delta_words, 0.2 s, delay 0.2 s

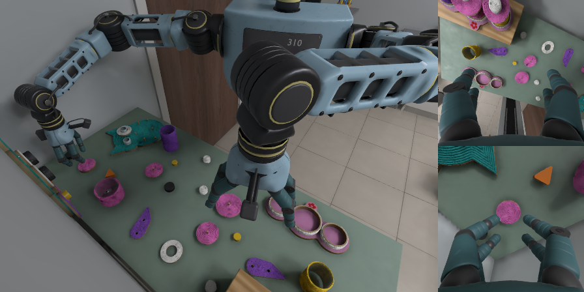R -475 547 493, 0 100 0, 36 0 -93, 36, tips 19 -25 131, 19 27 131, -19 27 131, -19 -26 131. L 52 337 197, 0 100 0, -96 0 26, 112, tips 19 66 131, 19 -66 131, -19 -66 131, -19 66 131. Base. Camera 618, 0 72 70, 100 1 0

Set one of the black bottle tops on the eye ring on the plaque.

R left 60 down 10 away 46 cw 24 close 10t500504499i500495499m500495499r500505499 L right 0 B500500500
